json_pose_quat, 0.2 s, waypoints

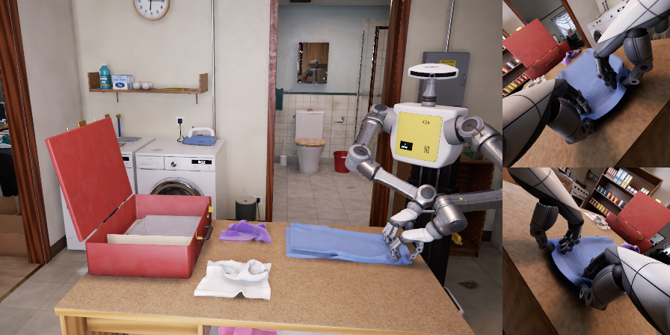R 546 193 16, 14 0 -99, 92 -36 13, 11, tips 18 46 127, 24 69 133, 6 76 133, -11 80 131. L 626 272 16, 1 -14 -99, -48 87 -13, 18, tips 17 -41 129, 24 -72 133, 7 -78 133, -11 -81 131. Base. Camera 1931 929 729, -62 -74 -27, -77 64 1
{"right": {"position": [0.546, 0.193, 0.016], "rotation": [0.041, 0.824, 0.563, 0.057], "gripper": 0.011, "thumb": [0.018, 0.046, 0.127], "index": [0.024, 0.069, 0.133], "middle": [0.006, 0.076, 0.133], "ring": [-0.011, 0.080, 0.131]}, "left": {"position": [0.626, 0.272, 0.016], "rotation": [0.013, 0.245, -0.967, 0.069], "gripper": 0.018, "thumb": [0.017, -0.041, 0.129], "index": [0.024, -0.072, 0.133], "middle": [0.007, -0.078, 0.133], "ring": [-0.011, -0.081, 0.131]}, "base": [0.000, 0.000, 0.000]}

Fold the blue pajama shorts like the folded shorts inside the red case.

{"right": {"position": [0.545, 0.193, 0.015], "rotation": [0.041, 0.824, 0.563, 0.058], "gripper": 0.005, "thumb": [0.016, 0.045, 0.129], "index": [0.024, 0.064, 0.133], "middle": [0.006, 0.071, 0.133], "ring": [-0.011, 0.072, 0.131]}, "left": {"position": [0.625, 0.272, 0.015], "rotation": [0.010, 0.245, -0.967, 0.072], "gripper": 0.009, "thumb": [0.015, -0.044, 0.129], "index": [0.024, -0.067, 0.132], "middle": [0.007, -0.073, 0.133], "ring": [-0.011, -0.073, 0.131]}}
